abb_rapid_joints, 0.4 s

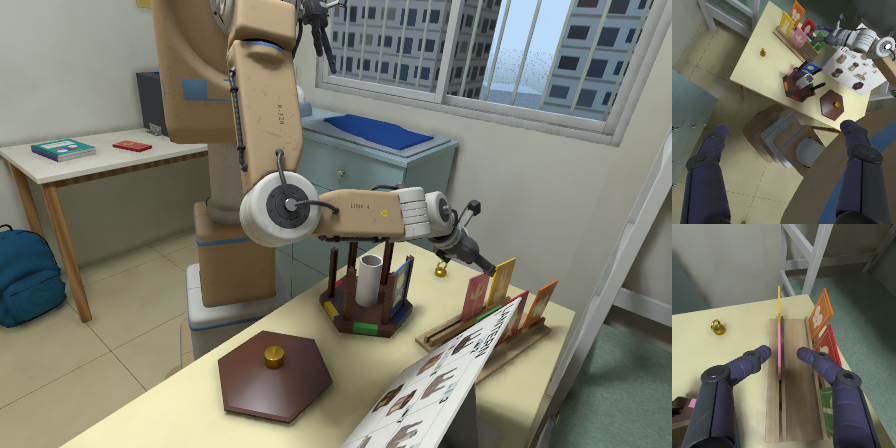R joints -9 34 0 99 -27 -29 126, 450 -376 179, 76 13 -64, 21 -98 4, 29, tips 0 -23 146, 0 23 146. L joints 107 36 -57 141 -80 24 -93, 263 100 521, 14 -47 -87, -55 -77 33, 126, tips 0 75 146, 0 -74 147. Torso joints 656. Base. Camera -93 -896 597, 35 82 -45, 93 -35 7
T_ROB_R: MoveAbsJ [-8.7,33.6,0.2,99.5,-27.3,-29.3,125.7], vmax, fine, tool0;
T_ROB_R: g_MoveTo 29.0;
T_ROB_R: Set_thumb [0.0,-23.0,145.8];
T_ROB_R: Set_index [0.0,22.6,146.3];
T_ROB_L: MoveAbsJ [107.4,36.3,-56.9,141.5,-79.8,24.0,-93.1], vmax, fine, tool0;
T_ROB_L: g_MoveTo 126.1;
T_ROB_L: Set_thumb [0.0,74.6,146.0];
T_ROB_L: Set_index [0.0,-74.1,146.5];
Set_torso [656.2];
Set_base [0.0,0.0,0.0];

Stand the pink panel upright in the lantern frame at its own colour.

T_ROB_R: MoveAbsJ [-6.5,32.5,-1.3,96.5,-26.1,-29.0,123.7], vmax, fine, tool0;
T_ROB_R: g_MoveTo 36.4;
T_ROB_R: Set_thumb [0.0,-27.0,145.8];
T_ROB_R: Set_index [0.0,26.6,146.3];
T_ROB_L: MoveAbsJ [107.3,36.3,-57.0,141.3,-79.8,23.9,-93.3], vmax, fine, tool0;
Set_base [0.3,-0.1,0.0];
